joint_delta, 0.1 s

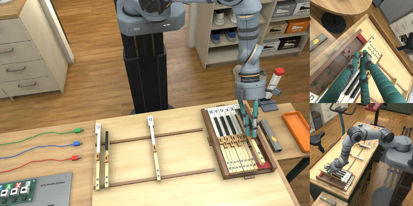R joints -24 -27 65 99 81 -35 73, 618 355 126, 61 0 -79, 79 0 61, 15. Torso joints 958. Camera 1039 -20 893, -64 3 -77, 13 99 -7

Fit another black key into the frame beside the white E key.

R501499507496497498505496
